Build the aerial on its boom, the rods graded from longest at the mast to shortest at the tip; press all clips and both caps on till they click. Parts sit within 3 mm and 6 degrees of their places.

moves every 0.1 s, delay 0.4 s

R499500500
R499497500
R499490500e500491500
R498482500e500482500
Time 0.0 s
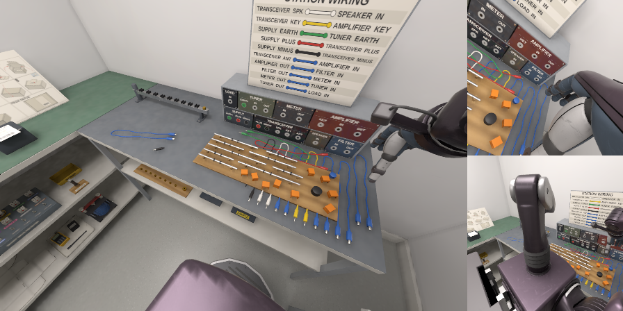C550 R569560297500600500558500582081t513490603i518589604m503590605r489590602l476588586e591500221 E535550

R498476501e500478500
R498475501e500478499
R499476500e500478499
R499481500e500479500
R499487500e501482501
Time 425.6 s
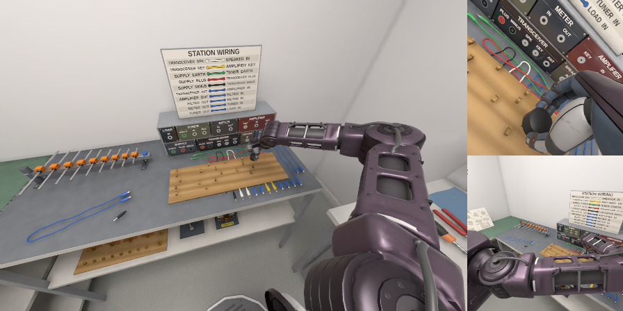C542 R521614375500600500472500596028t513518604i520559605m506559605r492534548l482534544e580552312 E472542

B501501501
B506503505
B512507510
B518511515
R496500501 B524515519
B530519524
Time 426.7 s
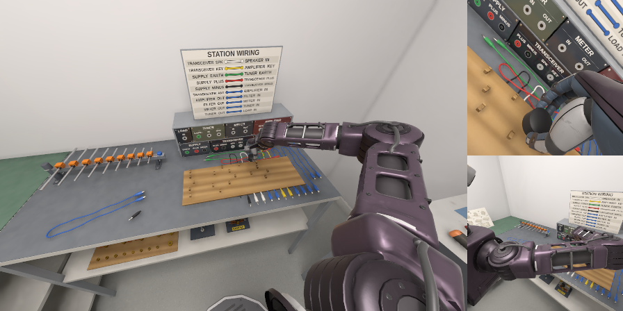C542 R519614373500600500471500596028t513518604i520559605m506559605r491535547l482535543e579552313 E472542

B553534545
B556537547
B558538549
B558539549
B558538549
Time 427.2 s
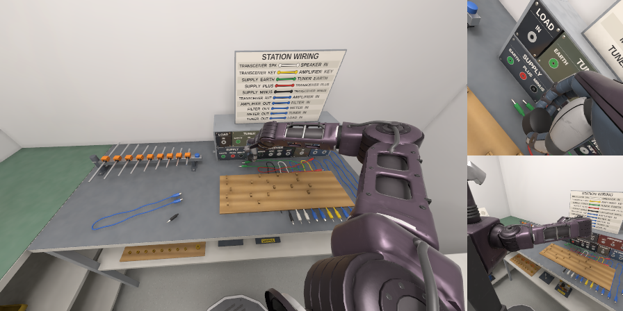C542 R519614373500600500471500596028t513518604i520559605m506559605r491535547l482535543e579552313 E472542

B559539550
B558538549
B557538548
B555536546
B552534543
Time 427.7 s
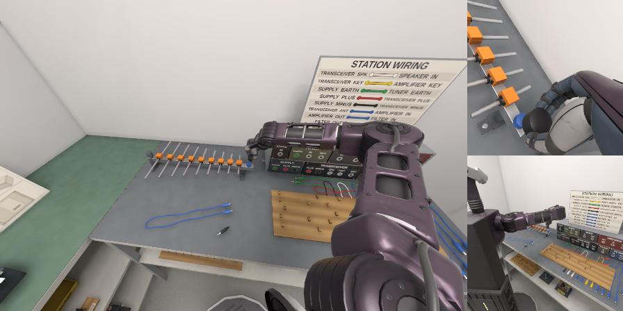C542 R519614373500600500471500596028t513518604i520559605m506559605r491535547l482535543e579552313 E472542

B549532541
B545529538
B541526535
B537523531
B532520526
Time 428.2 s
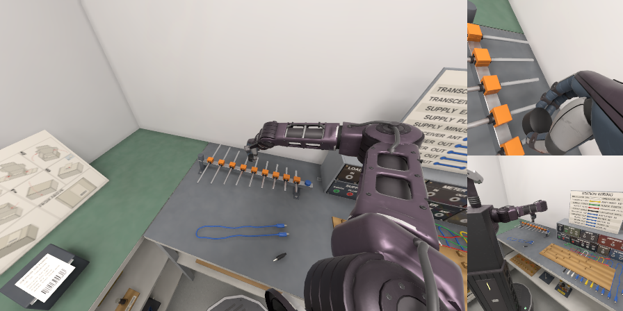C542 R520614373500600500471500596028t513518604i520559605m506559605r491535547l482535543e580552312 E472542

B526516521
B521513517
B515509512
B509505507
hold
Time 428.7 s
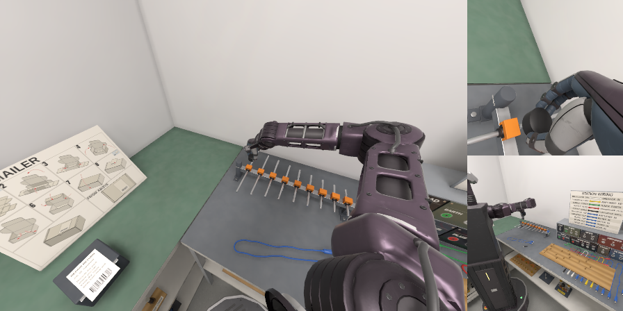C542 R520614373500600500472500596028t513518604i520559605m506559605r491535547l482535543e580552312 E472542

hold
hold
hold
hold
R502504498
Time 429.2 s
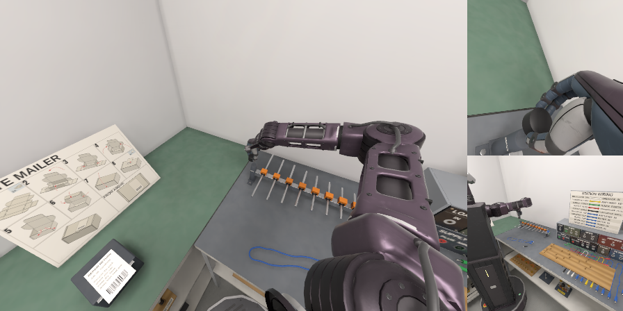C542 R520614373500600500472500596028t513518604i520559605m506559605r491535547l482535543e581552312 E472542

R505508496
R505509496
R502508498
R499508499
R499508499
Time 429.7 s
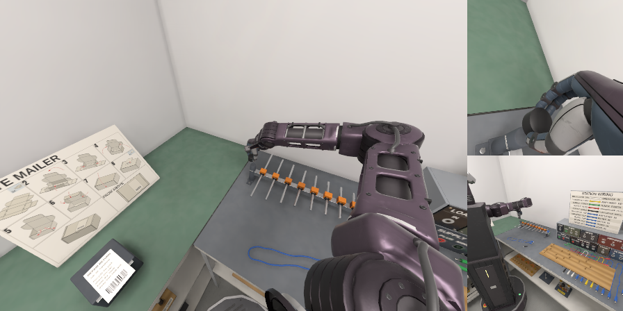C542 R520615373500600500471500596028t513518604i520559605m506559605r491535547l482535543e580552312 E472542

R499505499
hold
hold
R500501499
R500502499
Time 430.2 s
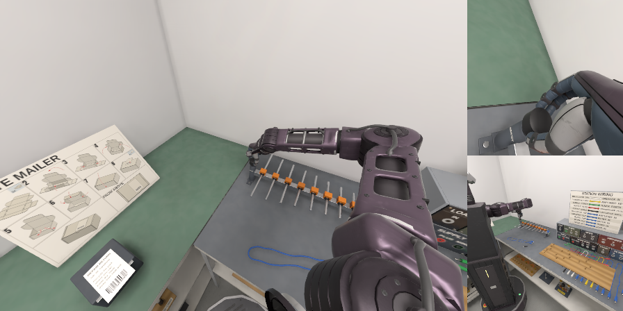C542 R521620373500600500471500596028t513518604i520559605m506559605r491535547l482535543e580554312 E472542

R500504499
R500505499
R500506499
R500507499
R499507499
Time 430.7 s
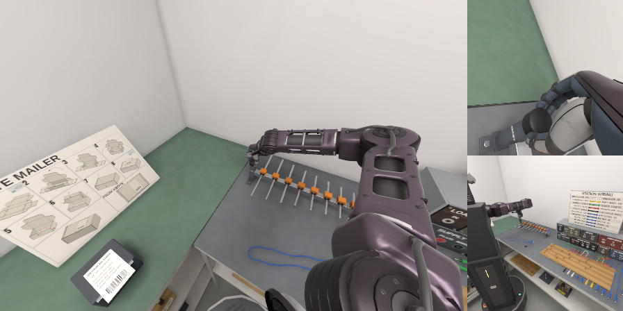C542 R522621373500600500471500596028t513518604i520559605m506559605r491535547l482535543e580554312 E472542

R499506499
hold
hold
hold
Rt501504499i500497499m500497499
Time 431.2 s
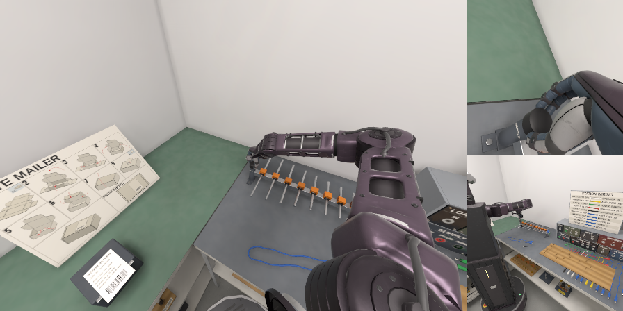C542 R522625373500600500472500596028t513518604i520559605m506559605r491535547l482535543e579556313 E472542

Rt501500500i500499500m500499500
Rt500498500i500502500m500502500
Rt500496500i500505500m500505500
hold
Rt500498500i500504500m500503500r500500501l500500501
Rm500502500r500500503l500499503
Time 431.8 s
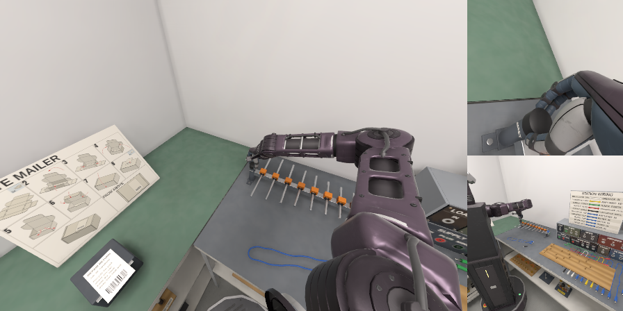C542 R522625373500600500471500596030t513517604i520559605m506560605r491535547l482535543e579556313 E472542

Rr500499506l501497503
R499496499l500499503
R499489499r500500503l500500503
R499487499r500500502
R500491499r500500502
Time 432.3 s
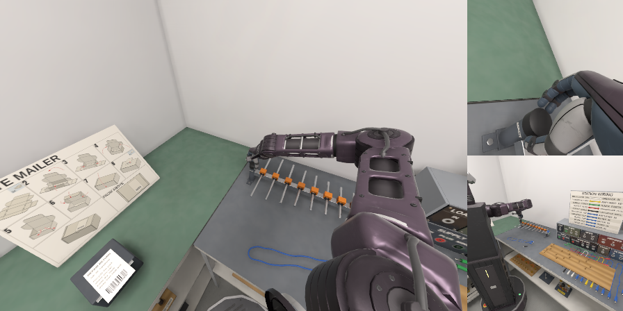C542 R522625373500600500471500596039t513514604i520564605m506565605r491535549l482534545e579556313 E472542

Rl500500501
Rr500500501
hold
Rt500505500i500495500m500495500l501499501
hold
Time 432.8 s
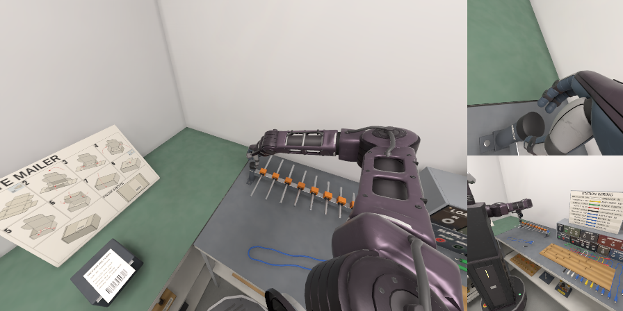C542 R522621373500600500471500596039t513513604i520565605m506565605r491534554l481534548e580555312 E472542

Ri500495500m500495500
Rt500504500i500495500m500495500
Ri500495500m500495500
Rt500503500i500495500m500495500
Rt500504500i500495500m500495500
Ri500495500m500495500
Rt500504500i500495500m500495500
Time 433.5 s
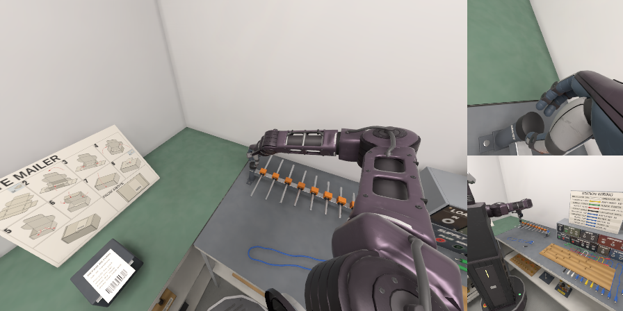C542 R522621373500600500471500596028t513519604i520558605m506559605r491534555l482533550e580555312 E472542

Rt500504500i500495500m500495500
Rt500504500i500494500m500495500
Rt499504500i499494500m500495500
Rt499504500i499494500m500495500
Rt500504500m500495500
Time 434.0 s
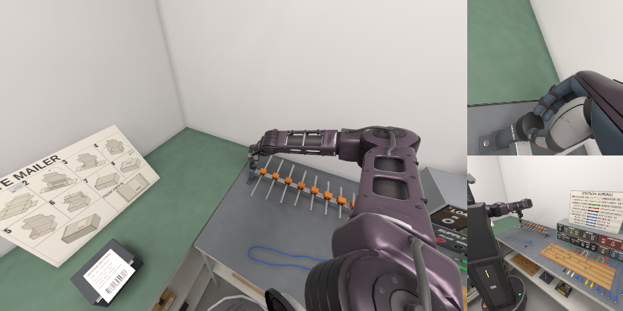C542 R522621373500600500471500596015t513524604i520551605m506551605r491534555l482533550e580555312 E472542

Rt500505500
Rt500505500
R499501499t500505500
R499503499t500503500
R499505499t501505498i500497499m499497498
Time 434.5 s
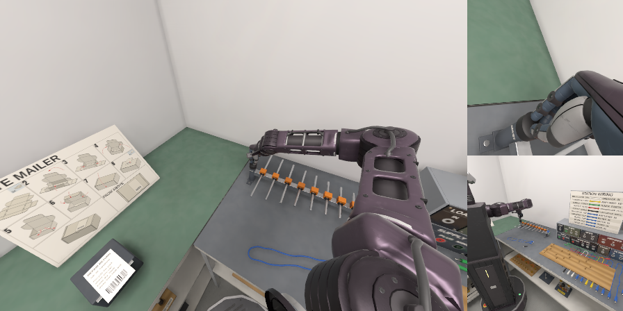C542 R522621373500600500471500596001t512530604i520543606m506543606r491534555l482533550e580555312 E472542

R500506499t500504498i500498499m499498499r500500498l500501498
R500509499t501508497i499496498m499496498
R500511500t501509497r500500498l501500498
R500513500r500500498l501500498
R500515501i499497499r500500498
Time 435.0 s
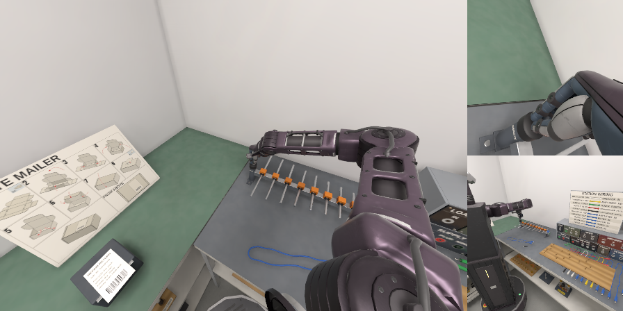C542 R522622373500600500471500596000t512533605i520542605m506542605r491534555l482533550e580555313 E472542

R500516501r500500498l500500498
R500516501499500499500r500500498l500500498
Rr500500498
Rr500500498l500501498
hold
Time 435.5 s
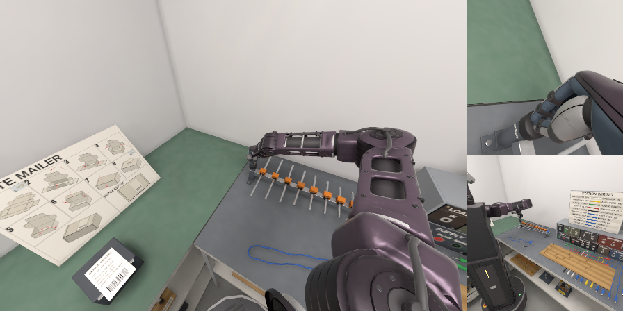C542 R521623374499600501471499596000t512534604i520540605m505541605r492534552l482533546e579556314 E472542

R500510501
R500498501r500501499l500501499
R499481499
R495463495r500501499e506486494
R488457482t501503499i500501500m500501499
R478465468t500485503i502517503m501518503r500500502l501498502
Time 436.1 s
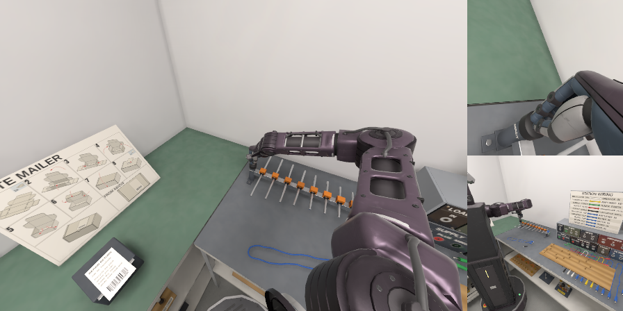C542 R522622373500600500471500596000t512535604i520540605m505541605r492534549l482534543e580556314 E472542

R474476461t500465502i503535502m501537502r500499505l500499504
R474486458t500460500i500538500m500538500r500499504l500499504
R477493459i499528497m500527497l500499503
R480497462i498513498r500500502l500500501
R484499466l500500501
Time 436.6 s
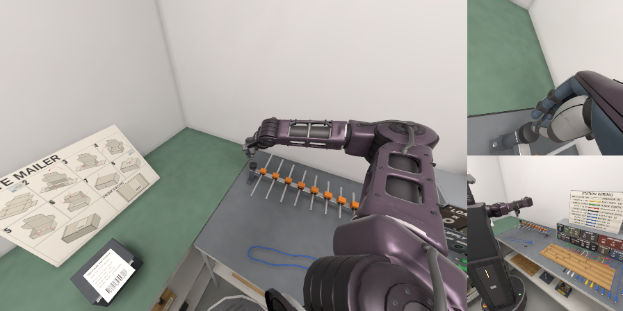C542 R515606364500600501471499596010t512528606i521551607m505552607r492535549l482534544e582550311 E472542

R488501471m500501500r500500502l500500501e495494504
R491501477i499500500r500500502e494495504
R493500481l500500501
R496500488l501500501
R498500494l501500502
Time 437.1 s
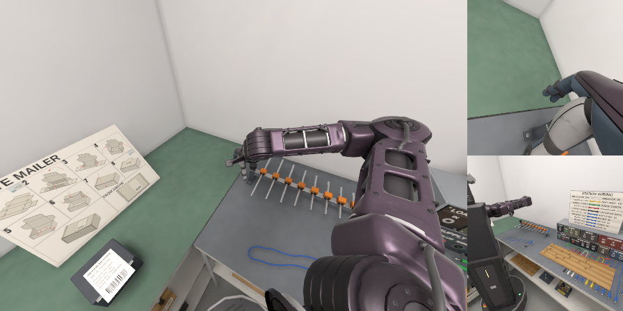C542 R505603344500600501471499596080t512494604i521585606m506586605r492534553l482533548e579549313 E472542

hold
hold
hold
hold
hold
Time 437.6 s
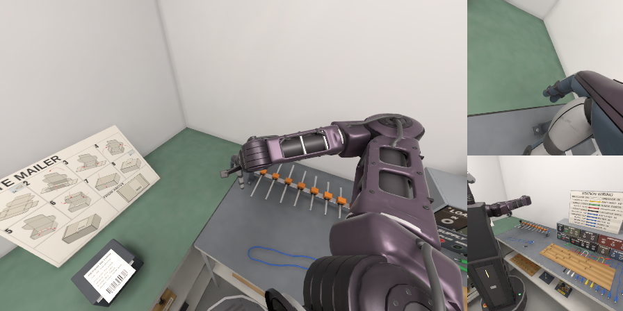C542 R503604337500600500471500596080t512493604i520585606m506586605r492534555l482533550e577548314 E472542

hold
hold
hold
hold
hold
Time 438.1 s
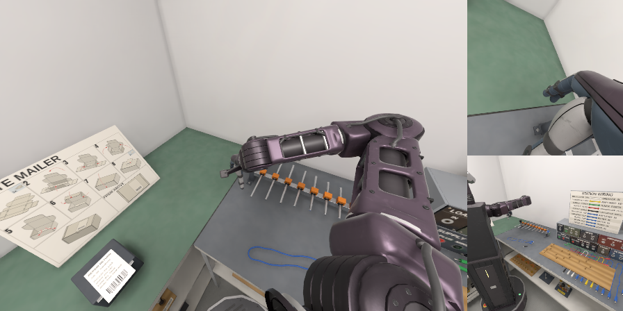C542 R503604337500600500471500596080t512493604i520585606m506586605r492534555l482533550e577548314 E472542

hold
hold
hold
hold
hold
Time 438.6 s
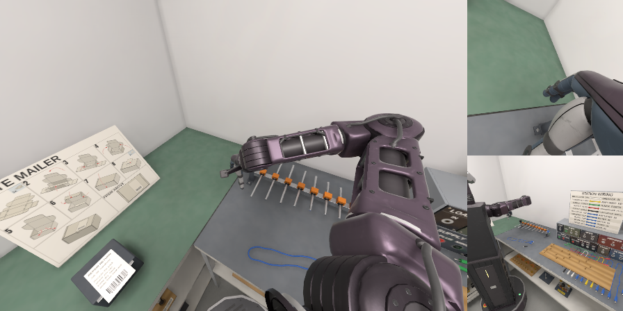C542 R503604337500600500471500596080t512493604i520585606m506586605r492534555l482533550e577548314 E472542

done
